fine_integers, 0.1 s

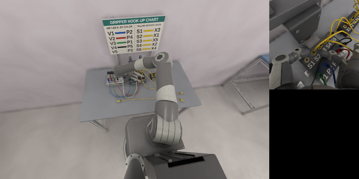R 719 49 918, 43 -53 -73, -75 -66 4, 30, tips 0 -25 158, 30 125 157, 0 28 159, -30 125 157. Base. Camera 8 146 1763, 51 -8 -86, -15 -99 0
71873,4909,91764,24206,-10695,9335,2993,0,-2521,15781,3034,12452,15689,0,2803,15902,-3034,12489,15669,0,0,0

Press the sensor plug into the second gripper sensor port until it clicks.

71336,5453,92303,24212,-10690,9331,2839,0,-2565,15792,3034,12512,15730,0,2726,16020,-3034,12514,15630,-19,-4,-1
